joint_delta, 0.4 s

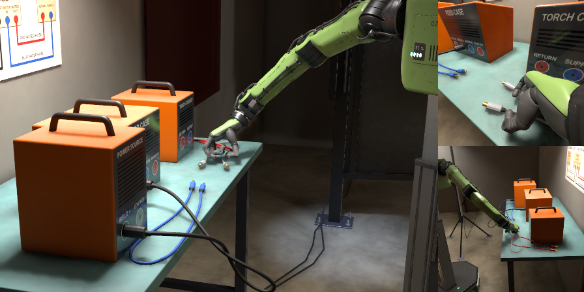R joints -45 66 45 45 114, 208 -645 19, 29 46 -84, 81 -59 -4, 19, tips 17 23 107, 17 72 108, 6 43 74, -10 40 66. Torso joints 806. Base. Camera 1367 856 588, -59 -77 -27, -80 60 1

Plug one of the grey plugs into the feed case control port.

R467521518518535494t501505498i501491497m500500499r500500500 B500500500
